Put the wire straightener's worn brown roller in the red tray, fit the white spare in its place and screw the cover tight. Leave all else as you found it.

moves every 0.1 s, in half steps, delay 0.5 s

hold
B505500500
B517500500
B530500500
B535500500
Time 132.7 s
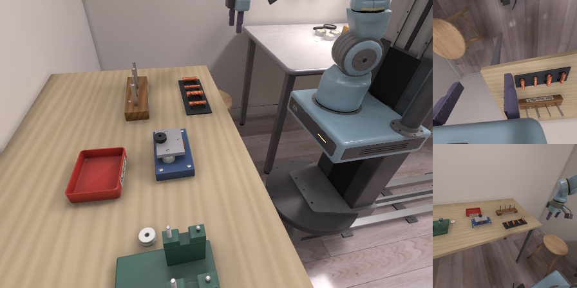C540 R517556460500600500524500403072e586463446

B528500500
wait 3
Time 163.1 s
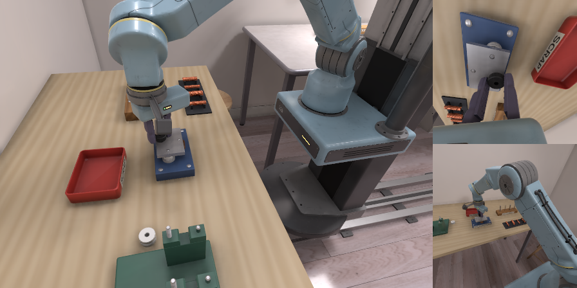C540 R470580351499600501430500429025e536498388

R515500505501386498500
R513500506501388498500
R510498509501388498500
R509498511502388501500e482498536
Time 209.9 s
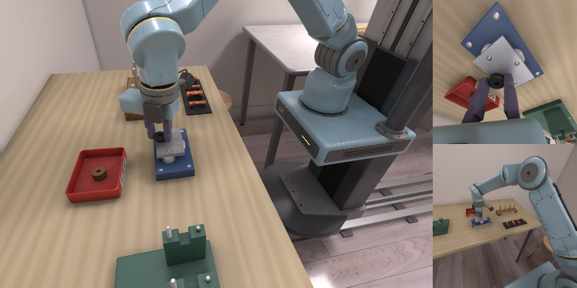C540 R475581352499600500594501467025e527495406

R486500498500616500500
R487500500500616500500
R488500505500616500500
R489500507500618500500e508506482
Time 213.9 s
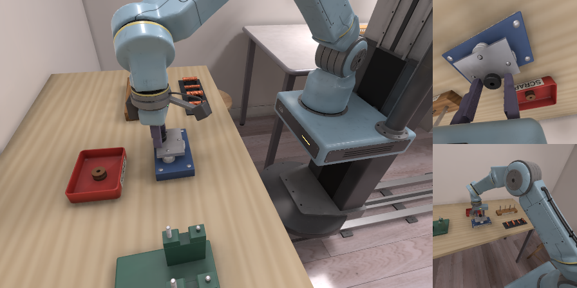C540 R473581348499600500513501401037e532497394

R503500518500390500500
R501500517500394500500
R497500516500394500500
R493500515500398500500
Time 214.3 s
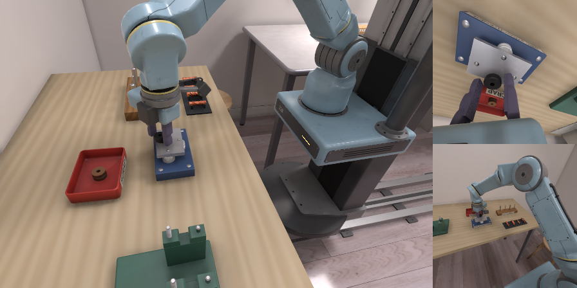C540 R476581351499600500590501456037e529495403

R491500514500398500500
R488502511500398500500
R487502508500400500500
R486500504500402500500e473520525
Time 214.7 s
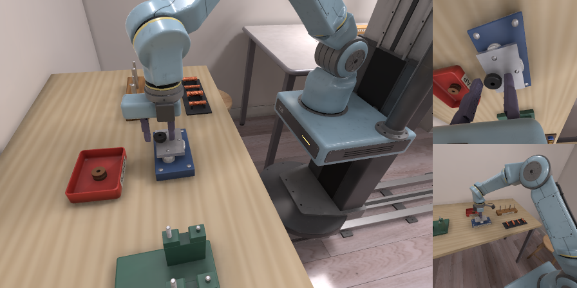C540 R477581354499600500596501527037e527494408

R487500502500402500500e461532536
R485502500501398498500e446552544
R483500495500396500500e442566545
R487500494500424500500e459554531
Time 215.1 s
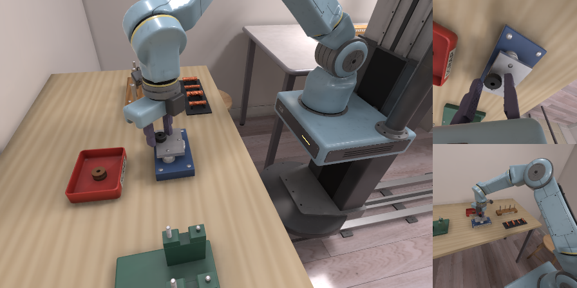C540 R475581357499600500550500587037e522496414

R495500496500466500500e482526511
hold
hold
R500500500500500500479
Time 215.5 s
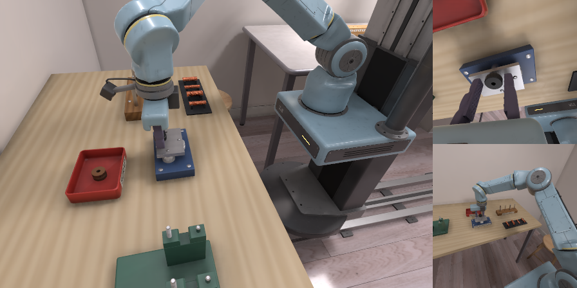C540 R472581357500600500475500597037e514504422

R501500496
R504500495500508500500
R507500498500546500500e523470480
R510502501500586500500e548442460
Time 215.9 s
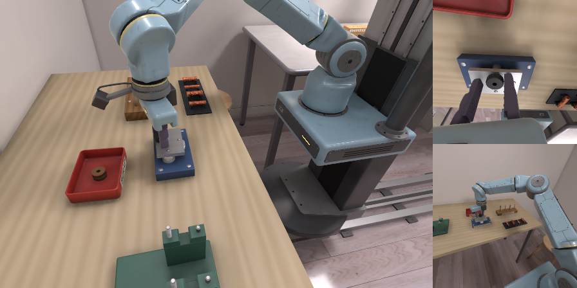C540 R471581356500600500452500588037e509511426

R513500500500602500500e549446457
R511500499500600500500e534466471
R511500497500598500500
R510500495500600500500
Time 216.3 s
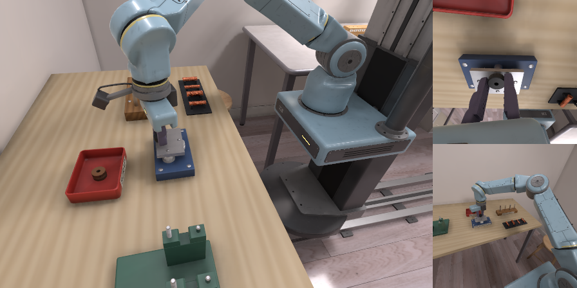C540 R471581356500600500458500591025e509511425

R509500492500602500500
R507500492500602500500
R505500489500602500500
R504500489500604500500
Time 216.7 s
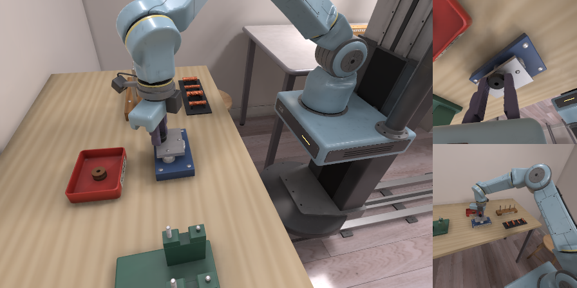C540 R474581356500600500540500592025e519499417

R502500488500606500500
R500500487500608500500
R497500489500606500500
R495500488500606500500
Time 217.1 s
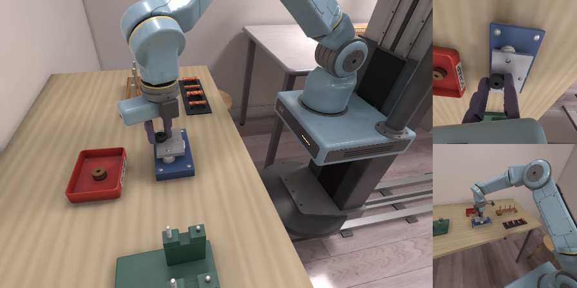C540 R475581354499600500589501546025e522497413

R493500489500610500500
R490500491501612498500
R487500494501612498500
R487500496500612500500e507508477
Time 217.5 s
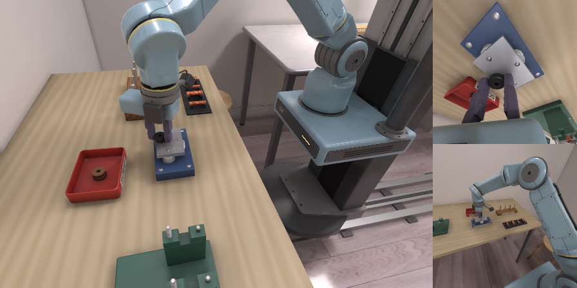C540 R475581352499600500595501468025e526496407

R486500498500614500500
R487500502500616500500
R486500504500618500500
R487500507500618500500
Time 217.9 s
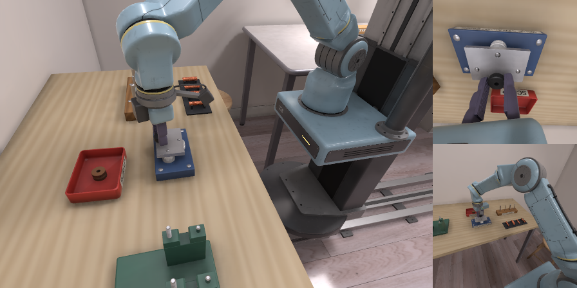C540 R474581350499600500539501408025e529496400

R491500510500616500500
R493500510500618500500
R496500511501618498500
R498500512501618498500
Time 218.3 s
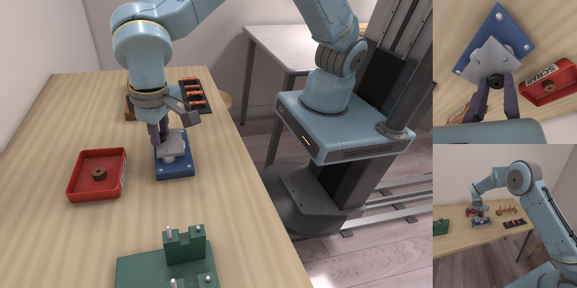C540 R471581350500600500444500417025e532498394

R502500513501618498500
R505500512501618498500
R507500511501618498500
R510500507501618498500
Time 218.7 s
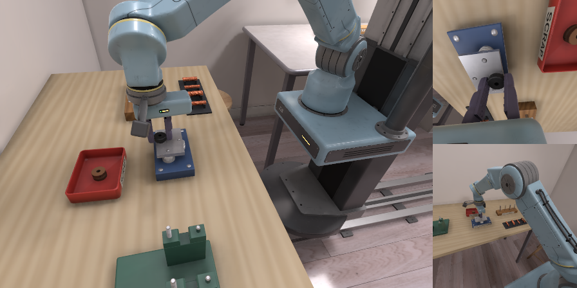C540 R469581352499600500400499491025e536498388

R511500505501616498500
R510500503501602498500e520506475
R506500500500558500500e510502488
R502500501500518500500
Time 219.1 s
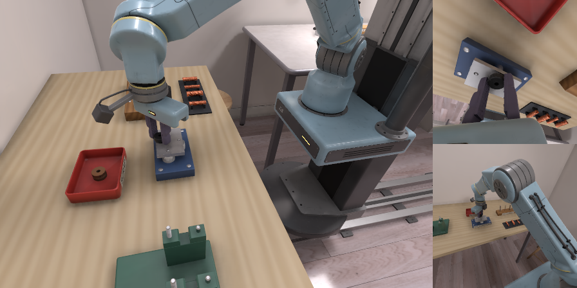C540 R470581355499600500424500565025e540499384

hold
hold
R501500503500500500512
R500500506500494500500e504504493
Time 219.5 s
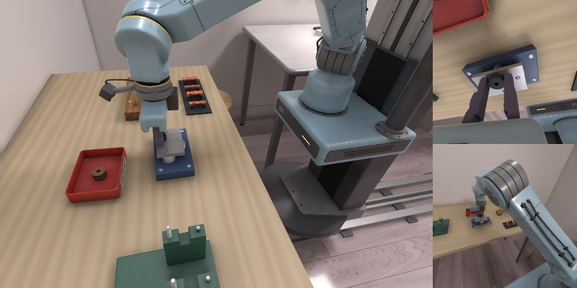C540 R472581356500600500492500600025e545500377

R494500506500464500500e496504499
R489500503500432500500e483498514
R485500500500414500500
R487500494500398500500
R487500488500388500500
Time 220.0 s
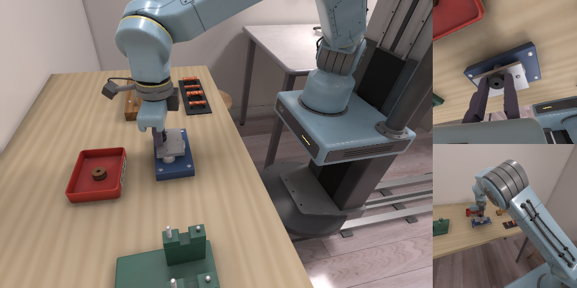C540 R472581356500600500495500600025e546500377

R488498486498386499500
R493500483498382499500
R497500482500382500500
R502500482500382500500
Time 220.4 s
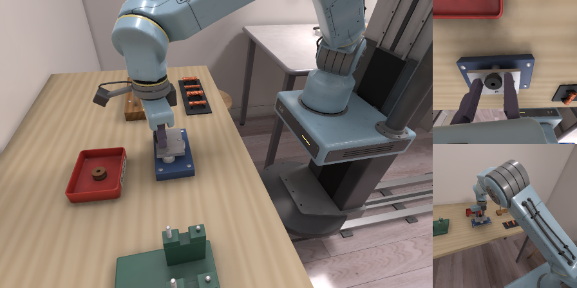C540 R470581357500600500453500588037e543500379

R505500483500384500500
R507500483500384500500
R513500485500384500500
R516500490500384500500
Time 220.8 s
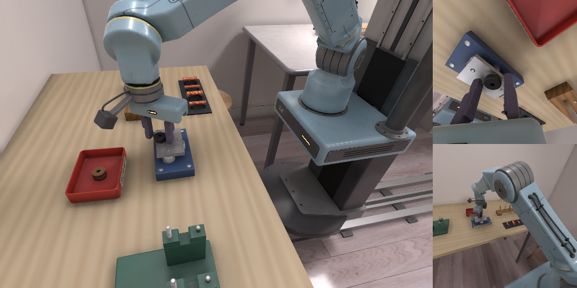C540 R468581353500600500400500509037e536500386

R517500493500384500500
R518500497500382500500
R518500502500384500500
R517498505500384500500
